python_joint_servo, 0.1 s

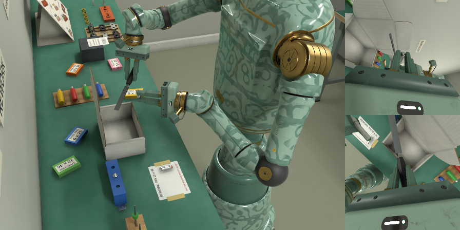R joints 48 39 -43 118 106 -121 -139, 432 -156 244, 16 27 -95, 86 -52 0, 18. L joints 19 25 -61 123 -25 -50 -28, 426 -16 259, 86 -51 -6, -4 -19 98, 13. Torso joints 430. Base. Camera 616 898 984, -24 -72 -65, -96 29 3
right.servo_j([0.837, 0.679, -0.745, 2.055, 1.848, -2.113, -2.430])
right.gripper.move(0.018)
left.servo_j([0.331, 0.436, -1.058, 2.155, -0.430, -0.870, -0.482])
left.gripper.move(0.013)
torso.move(0.430)
base.move(0.000, 0.000, 0.000)

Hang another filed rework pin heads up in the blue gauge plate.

right.servo_j([0.851, 0.640, -0.762, 2.025, 1.824, -2.114, -2.426])
right.gripper.move(0.000)
left.servo_j([0.253, 0.453, -1.019, 2.191, -0.465, -0.830, -0.399])
left.gripper.move(0.000)
